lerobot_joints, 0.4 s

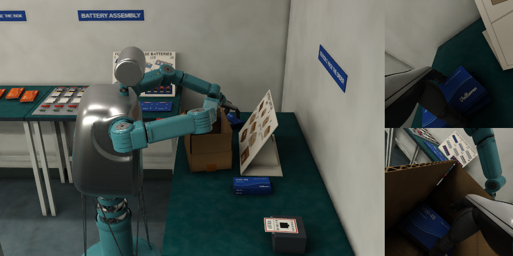R joints 107 -3 -103 73 111 -44 -19, 480 162 96, 0 -2 -100, 3 100 -2, 96, tips 15 -11 124, 21 104 125, 4 104 126. L joints 105 45 -121 61 78 -37 49, 685 431 21, 0 0 -100, -95 -31 0, 87, tips 14 5 124, 21 -98 126, 4 -96 125. Torso joints 222. Base. Camera 122 -1689 1066, 14 88 -45, 99 -16 -1
{"right_j1.pos": 107.3, "right_j2.pos": -3.2, "right_j3.pos": -103.1, "right_j4.pos": 72.9, "right_j5.pos": 110.8, "right_j6.pos": -44.3, "right_j7.pos": -19.3, "right_grip.pos": 100, "right_thumb_x.pos": 15.0, "right_thumb_y.pos": -10.6, "right_thumb_z.pos": 123.5, "right_index_x.pos": 21.3, "right_index_y.pos": 104.0, "right_index_z.pos": 124.6, "right_middle_x.pos": 3.7, "right_middle_y.pos": 104.2, "right_middle_z.pos": 125.7, "left_j1.pos": 105.4, "left_j2.pos": 45.5, "left_j3.pos": -121.2, "left_j4.pos": 61.4, "left_j5.pos": 77.6, "left_j6.pos": -37.3, "left_j7.pos": 49.0, "left_grip.pos": 91, "left_thumb_x.pos": 14.2, "left_thumb_y.pos": 5.0, "left_thumb_z.pos": 124.4, "left_index_x.pos": 21.3, "left_index_y.pos": -97.7, "left_index_z.pos": 126.4, "left_middle_x.pos": 3.8, "left_middle_y.pos": -96.4, "left_middle_z.pos": 125.5, "t1.pos": 221.9, "forward.pos": 0.0, "left.pos": 0.0, "turn_left.pos": 0.0}

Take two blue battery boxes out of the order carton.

{"right_j1.pos": 103.2, "right_j2.pos": -3.1, "right_j3.pos": -101.4, "right_j4.pos": 72.5, "right_j5.pos": 105.9, "right_j6.pos": -44.8, "right_j7.pos": -18.6, "right_grip.pos": 100, "right_thumb_x.pos": 14.9, "right_thumb_y.pos": -10.2, "right_thumb_z.pos": 123.8, "right_index_x.pos": 21.3, "right_index_y.pos": 104.4, "right_index_z.pos": 125.0, "right_middle_x.pos": 3.6, "right_middle_y.pos": 103.7, "right_middle_z.pos": 125.8, "left_j1.pos": 105.0, "left_j2.pos": 45.3, "left_j3.pos": -121.3, "left_j4.pos": 61.1, "left_j5.pos": 77.3, "left_j6.pos": -36.8, "left_j7.pos": 49.3, "left_grip.pos": 100, "left_thumb_x.pos": 15.5, "left_thumb_y.pos": 10.4, "left_thumb_z.pos": 123.9, "left_index_x.pos": 21.4, "left_index_y.pos": -103.2, "left_index_z.pos": 125.3, "left_middle_x.pos": 3.8, "left_middle_y.pos": -105.4, "left_middle_z.pos": 125.5, "t1.pos": 221.8, "forward.pos": 0.0, "left.pos": 0.0, "turn_left.pos": 0.0}
